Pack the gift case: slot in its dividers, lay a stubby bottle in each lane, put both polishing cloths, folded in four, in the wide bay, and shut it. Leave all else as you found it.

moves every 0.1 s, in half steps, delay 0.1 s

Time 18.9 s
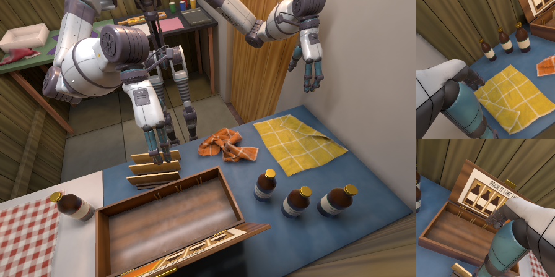C552 R459604338499600500523500403119t521486652i530630654m506630655e358600403 L586616420500600501477499597119t521513652i530370654m506370654e563624537

hold
R494510499499500502500t500503501i500497501m500496500
R485526498499502506500t500507501i500493501m500493500
R482528499499502506500t500510501i500490501m500490500
R489518499500502504500t500511500i500489500m500489500
R492510498t500510500i500490500m500489500
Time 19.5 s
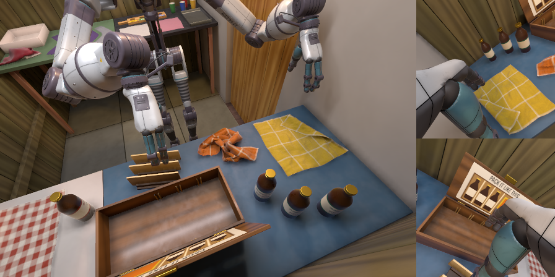C552 R456608338496600499522500402106t521495653i530620655m506622654e356602404 L586616420500600501477499597119t521513652i530370654m506370654e563624537

R492512498500502504500t500510500i500490500m500489500
R489516499t500511500i500490500m500489500
R488518500500502504500t500512500i500489500m500489500
R485524498499502506500t500512500i500489500m500489500
R485526498499502506500t500511500i500489500m500489500
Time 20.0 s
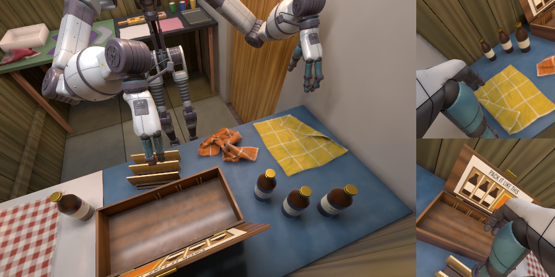C552 R453612337492600499520501402073t521511653i530604655m506605654e354603405 L586616420500600501477499597119t521513652i530370654m506370654e563624537

R483528497499502506500t500510500i500489500m500488500
R482530499498502508500t500509500i500489500m500488500
R480532498498502508500t500509500i500489500m500489500
R480532498498502508500t500509500i500494500m500495500
R479530497499504506500t500499500i500498500m500499500
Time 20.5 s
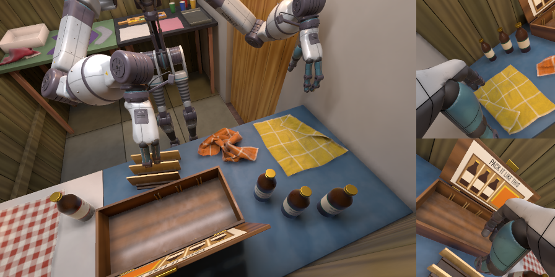C552 R448620337485599498518500402041t521526653i530587655m506587655e352605406 L586616420500600501477499597119t521513652i530370654m506370654e563624537

R480532498499504506500t500505499i500493499m500497499e486502504
R480532498498502508500t499500500i500499500m500498500
R483532497498502508500t500501500i500499500m500499500
R483534497499502506500t501507499i500497499m500498500
R483534497499502506500t500501500i500501500m500499500
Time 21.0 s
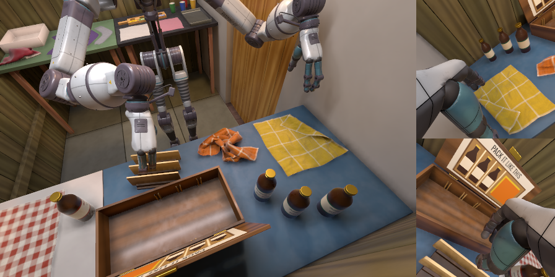C552 R443629336479598497515500401035t521529653i530584655m506585654e348606408 L586616420500600501477499597119t521513652i530370654m506370654e563624537

R485534498499502506500t500502500i500499500
R485534498499502506500i500503500m500501500
R487536499500502504500
R488536500500502504500
R489534499500502504500
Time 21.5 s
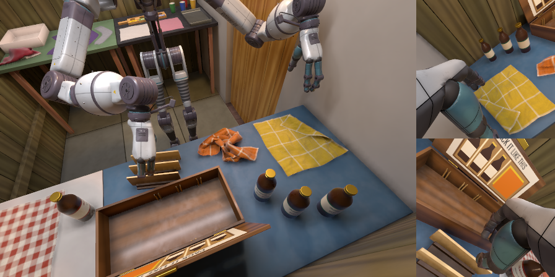C552 R439638336474596497514500401033t521531653i530584654m506585654e346609410 L586616420500600501477499597119t521513652i530370654m506370654e563624537

R492530498
R494528499499500502500
R496526500499500502500e495502504
R497522501
R500518500
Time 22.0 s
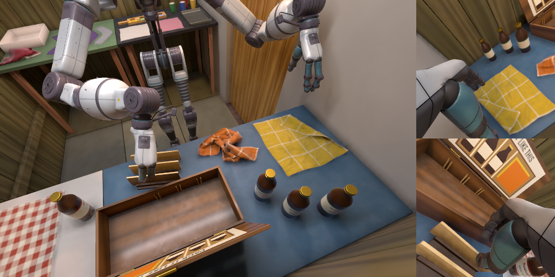C552 R437646335471596496513500401033t521531653i530585654m506585654e345611412 L586616420500600501477499597119t521513652i530370654m506370654e563624537

R499518502
R500510500
R500504500
hold
hold
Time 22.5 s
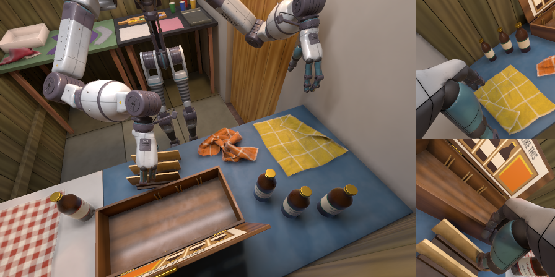C552 R436649335471596496513500401033t521531653i530585654m506585654e345612413 L586616420500600501477499597119t521513652i530370654m506370654e563624537

R500502500i500501500
R498514499499500502500t500503500i500498500m500497500
R496530500t500505500i500497500m500495500
R493540501501500503500
R491544500t500504500i500497500m500495500
R494540499t500503500i500497500m500495500
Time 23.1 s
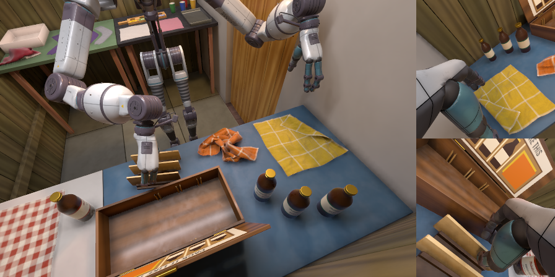C552 R435654335470595496513500401026t521535653i530582654m506581654e345614415 L586616420500600501477499597119t521513652i530370654m506370654e563624537

R494532499t500503500i500497500m500495500
R497518501t500503500i500497500m500495500
Rt500503500i500497500m500495500
R500500500499500502500t500503500i500497500m500495500
Rt500504500i500497500m500495500e498494495
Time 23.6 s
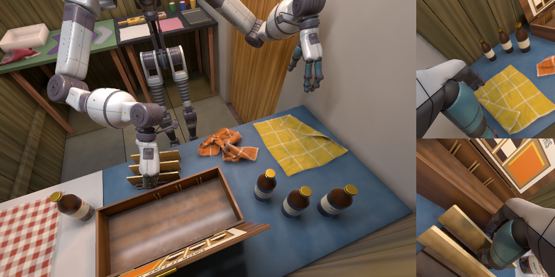C552 R434661335470595496513500401016t522540653i530578654m506573654e344617417 L586616420500600501477499597119t521513652i530370654m506370654e563624537

Ri500496500m500495500
Rt499504500m500495500
Rt499504500i500496500m500495500
R500500500t500499500i500496500m500499500
Ri500496500
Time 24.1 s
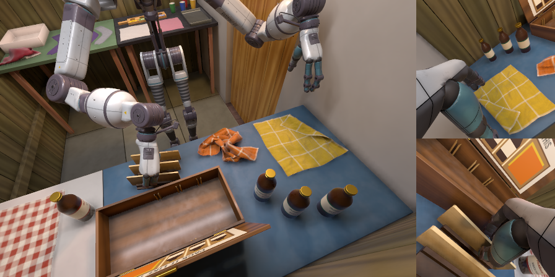C552 R434661335469595496513500401006t521544653i530573654m506567655e344616416 L586616420500600501477499597119t521513652i530370654m506370654e563624537

Ri500496500
Ri500496500
Ri500496500
R500498500t500501500i500499500
R500482500t500507499i500498499m500497499
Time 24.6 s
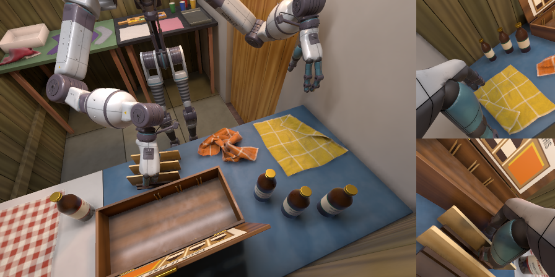C552 R434661335469595496513500401005t522542653i530567655m506567655e344616416 L586616420500600501477499597119t521513652i530370654m506370654e563624537

R500460500t501513496i500495497m500496498
R500430500t501516495i500492496m500495497
R500410500t501514495e497468477
R503400495500494500500i500490497m500494498e495460472
R504406489500486500500t501513496e494458474
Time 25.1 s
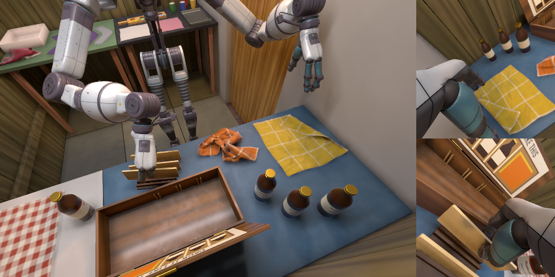C552 R434648335469595495513499401001t522545653i530567654m506566654e344612413 L586616420500600501477499597119t521513652i530370654m506370654e563624537

R508434482500476500500
R509462475499466502500
R510486474499462502500
R511492472498462499500
R511498472498462499500
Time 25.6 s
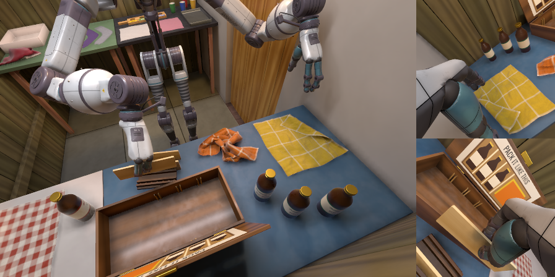C552 R437632330470595487537499407001t522545653i531566654m505565655e340603408 L586616420500600501477499597119t521513652i530370654m506370654e563624537

R509500471498462499500
R511500472498460499500
R509500471498460499500e480480495
R509502471498462499500e483480493
R510502469498462499500e490482494
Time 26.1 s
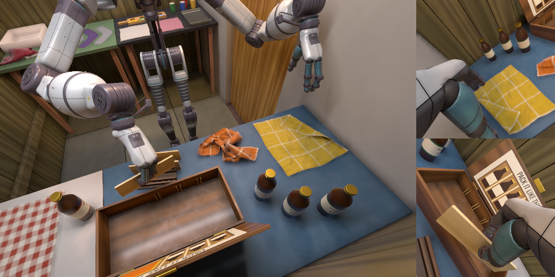C552 R440632322476594477567499426001t522544653i531566654m505565655e336599407 L586616420500600501477499597119t521513652i530370654m506370654e563624537

R511504472498462499500e492484493
R509500471497462498500
R509504471498460499500
R509500468498460499500
R509500468498462499500
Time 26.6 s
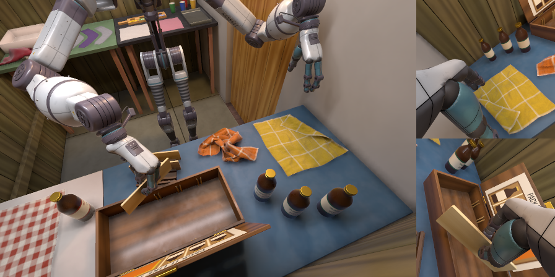C552 R443633314485594468589498455001t522544653i531566654m505565655e335594405 L586616420500600501477499597119t521513652i530370654m506370654e563624537

R509504471497462501500
R510500469497462501500
R510500469497462501500
R509502471498462499500
R508502470498462499500
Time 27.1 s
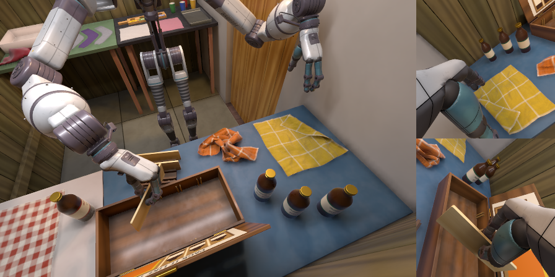C552 R446633305498593463599498489001t522544653i531566654m505565655e340590402 L586616420500600501477499597119t521513652i530370654m506370654e563624537

R510502469497462501500
R510504469498462503500
R510506469498464503500
R509508471497466501500
R506516478497474501500
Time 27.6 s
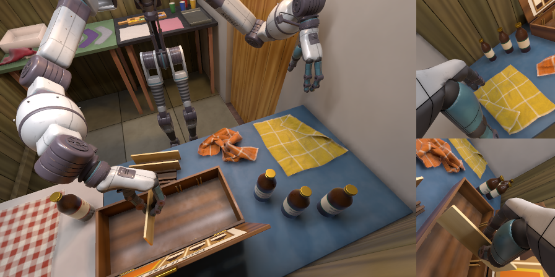C552 R449634297510592463597499524001t522544653i531566654m505565655e354587397 L586616420500600501477499597119t521513652i530370654m506370654e563624537

R503516486499484502500
R501512494499492502500
hold
hold
hold
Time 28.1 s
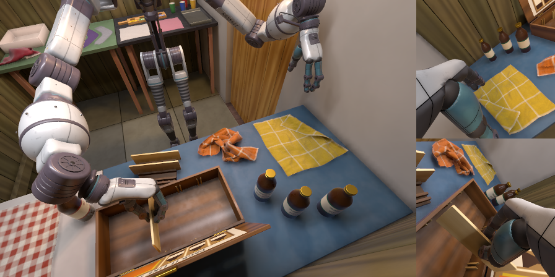C552 R451637294516592464592499538001t522544653i531566654m505565655e364585395 L586616420500600501477499597119t521513652i530370654m506370654e563624537

R504512500504498500500m501494497
R509524500509494500500
R510526503510494503500
R505518503508496502500
R501514503506498501500
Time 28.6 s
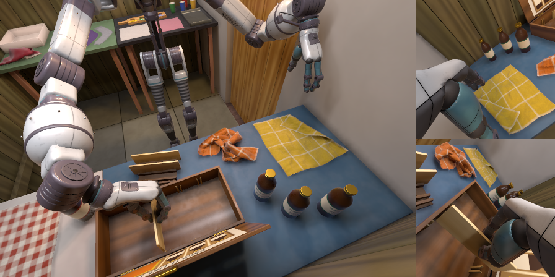C552 R452641294516594469591498541001t522544653i531566654m506565655e370584394 L586616420500600501477499597119t521513652i530370654m506370654e563624537

R499514502503500502500
R500516500503500502500
R500520496505500503500
R503524495505500503500
R505526496
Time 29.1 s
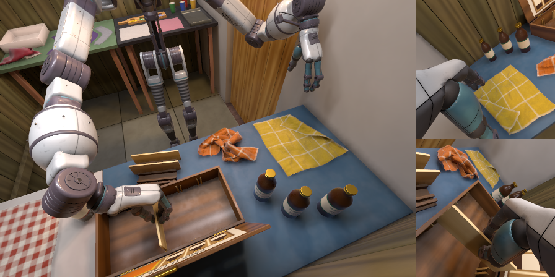C552 R452646295515595474591497542001t522544653i531566654m506565655e377582394 L585616420500600501477499597119t521513652i530370654m506370654e563624537

R501530498
R498532499
R498536499
R502538497
R504536497e533492502
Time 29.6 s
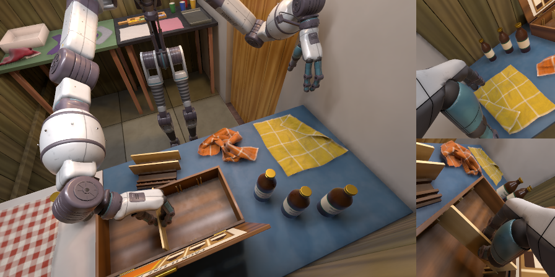C552 R452654295515596475591497542001t522544653i531566654m506565654e384582394 L585616420500600501477499597119t521513652i530370654m506370654e563624537

R503532499497500501500e526496503
R500528500496500500500e510506506
R500522500e497514505
R500514500498500499500e494510503
R501506498498500499500
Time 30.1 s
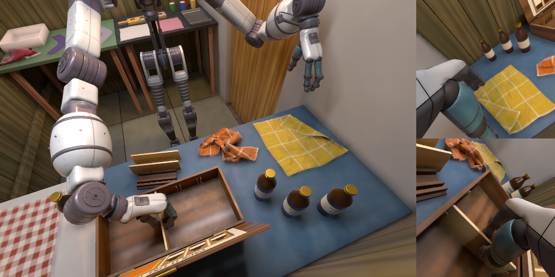C552 R452661294515595473591497542001t522544653i531566654m506565655e389582395 L586616420500600501477499597119t521513652i530370654m506370654e563624537

hold
hold
Rt500511497i499494498m501496498
R500502500t500504499i500498499m500498499
Rt500499500i500501500m500501500
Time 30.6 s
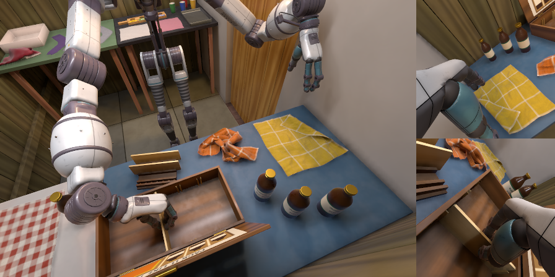C552 R453662294515595473591497542001t522544653i530566654m506565654e389582395 L586616420500600501477499597119t521513652i530370654m506370654e563624537

R500500500
Rt500499500i500501500m500501500
R498498499i500501500m500501500
R500496500t500498500i500503500m500503500
R500490500t500493500i500509500m500509500
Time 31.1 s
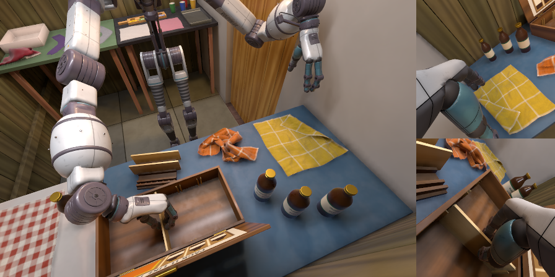C552 R453662294515595473591497542005t522542653i531568654m506567655e387583395 L586616420500600501477499597119t521513652i530370654m506370654e563624537

R500476500t500490500i500512500m500514500
R499458502t500489500i500513501m500514500
R499438506500504500500i499510501m500511500
R496426511500512500500t500497500
R494438524501522498500t499500500m500502500
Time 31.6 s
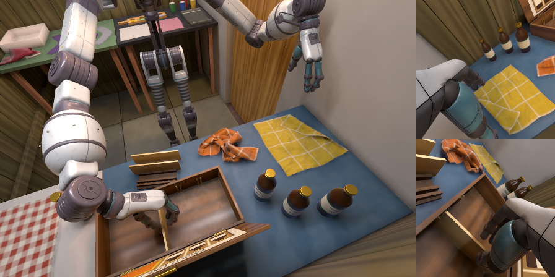C552 R453653294514595472591498541031t522531653i530582655m506582654e378584395 L586616420500600501477499597119t521513652i530370654m506370654e563624537

R492458535501532498500t500501500e391526515
R492482539503536499500e400524519
R492488539501536498500t500501500
R494498540501536498500
R495500538501536498500
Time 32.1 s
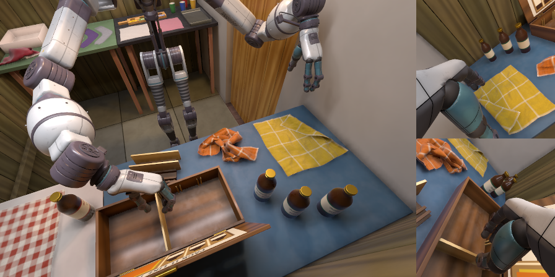C552 R450642303505595470599499513034t522531653i530585655m506585654e352590399 L586616420500600501477499597119t521513652i530370654m506370654e563624537

R493500537501536498500
R492502539501536498500
R492500539501536498500
R493500537502536501500
R494500536502536501500
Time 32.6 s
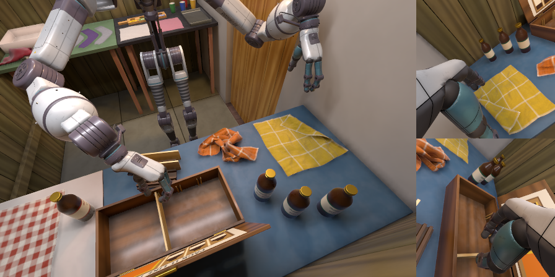C552 R448642313495595470598498479033t522531653i530585655m506585654e338593404 L586616420500600501477499597119t521513652i530370654m506370654e563624537

R495500538502536501500e480508512
R493502537502538501500e484510512
R492498535500538500500
R493500537500536500500
R493502537502536501500
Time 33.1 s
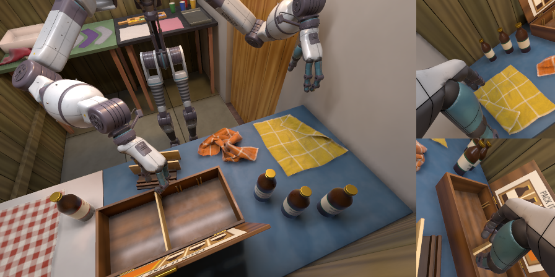C552 R445642323485595474585499447033t522531653i530585655m506585654e333596407 L586616420500600501477499597119t521513652i530370654m506370654e563624537

R494500536502536501500
R494498536501538503500
R493500537501538503500
R492498535499536502500
R492502535501536503500e517514503
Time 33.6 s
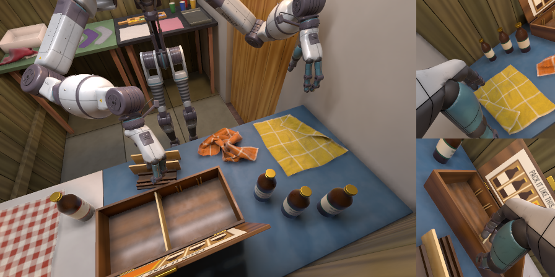C552 R443641333477595481561499421033t522531653i530585655m506585654e334602410 L586616420500600501477499597119t521513652i530370654m506370654e563624537

R492502535501538503500e521514500
R494504536501538503500e524516502
R491508536501536503500
R492514535501534503500
R493522533503532502500
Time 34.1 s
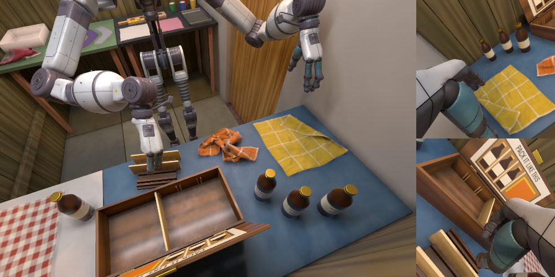C552 R440642343472595489531499405033t522531653i530585655m506585654e339607411 L586616420500600501477499597119t521513652i530370654m506370654e563623537

R494530522503524502500
R498534512501514503500
R499526506
hold
hold
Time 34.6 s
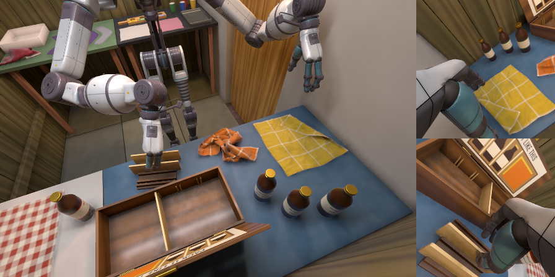C552 R439649348470595496513500401033t522531653i530585655m506585654e343613414 L586616420500600501477499597119t521513652i530370654m506370654e563624537

hold
R500516500t500502500i500496500m500498500
R501530498t500505500i500493500m500495500
R500542500m500495500e499510506
R500544500t500505500i500493499m500495500
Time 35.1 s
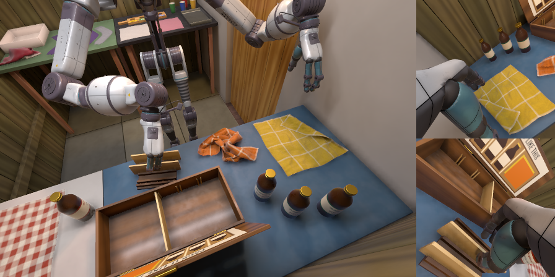C552 R439652348469595496513500401029t522533653i530582655m506583655e343613415 L586616420500600501477499597119t521513652i530370654m506370654e563624537

R500540500t500504500i500493499m500495500
R502532501t500504500i500494500m500495500
R500518500t500504500i500495500m500495500
R500508500t500504500i500495500m500495500
Rt499505500i500494500m500495500
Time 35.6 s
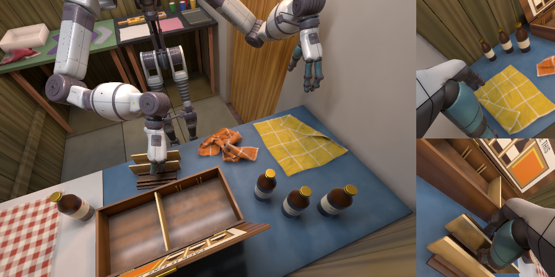C552 R439661348469595496513500401014t522539653i530572655m506575655e343616416 L586616420500600501477499597119t521513652i530370654m506370654e563624537

Rt499505500i500495500m500495500
Rt500505500i500495500m500495500
Rt500500499i500499500m500495500
Rt500504499i500496499m500499500
Rt501510497i500492497m500499498
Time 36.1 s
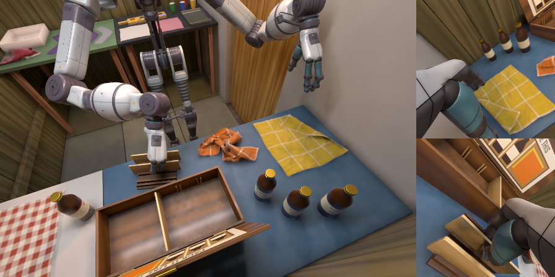C552 R439661348469595496513500401003t521544654i530567656m506567655e343616417 L586616420500600501477499597119t521513652i530370654m506370654e563624537

Rt501516496i500489496m500498498
Rt501516495i500488495m500497498
Rt501516495m500496498
Ri499487495
hold
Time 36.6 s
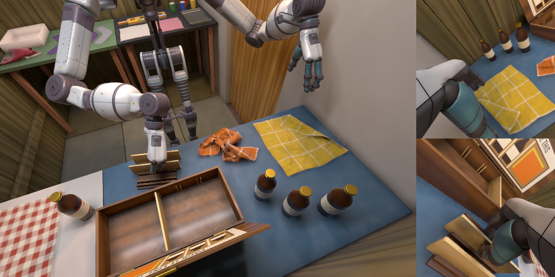C552 R439661348469595496513500401001t522546653i531567655m506567654e343616417 L586616420500600501477499597119t521513652i530370654m506370654e563624537

R500496500
R500482500
R500460500
R500432500e499474481
R501410498e499464474
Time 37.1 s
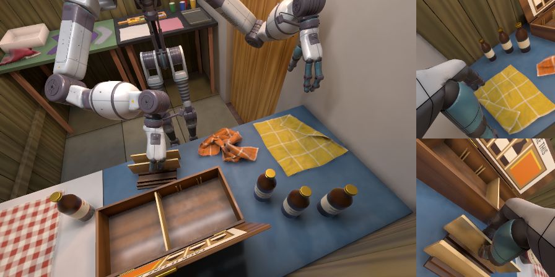C552 R439657348469595496513500401001t521545653i530566655m505567654e343615416 L586616420500600501477499597119t521513652i530370654m506370654e563624537

R504400493500494500500e500460472
R508408491502484501500e500460472
R514434483499474502500
R521464475499466502500
R523486472499462502500
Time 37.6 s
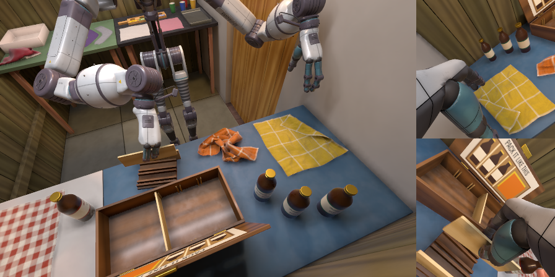C552 R440634346470595492524499403001t521545653i530566655m505568654e342605409 L586616420500600501477499597119t521513652i530370654m506370654e563624537

R521494471498462499500
R520500472498462499500
R520502472498462499500
R521502471498462499500e484480496
R521502471498460499500e485480494
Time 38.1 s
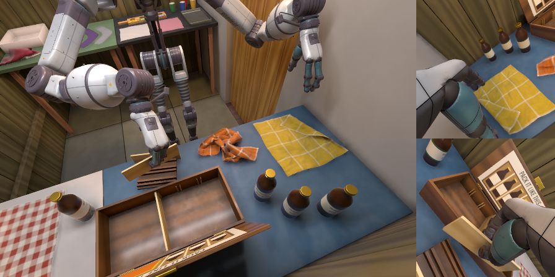C552 R446632338473594481556499417001t521545653i530566655m505568654e339601407 L586616420500600501477499597119t521513652i530370654m506370654e563624537

R521500471498460499500e488482493
R520504472498462499500e491486495
R519502470497462498500e494484494
R519502470497462498500
R519502470498460499500
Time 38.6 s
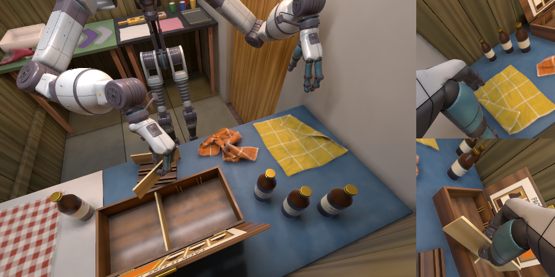C552 R453633330481594470582498442001t521545653i530566655m505568654e337596405 L586616420500600501477499597119t521513652i530370654m506370654e563623537

R521502471498460499500
R521502471498462499500
R519502470498462499500
R519500470498462499500
R519500470497462501500
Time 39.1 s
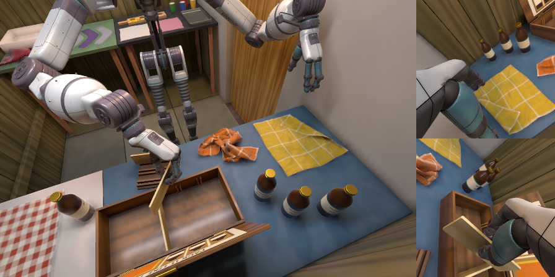C552 R459633321493593464597498476001t521545653i530566655m505568654e340591402 L586616420500600501477499597119t521513652i530370654m506370654e563624537

R521500471497462501500
R519502470499462502500
R520504468499462502500
R520502468497462501500
R519506470497462501500
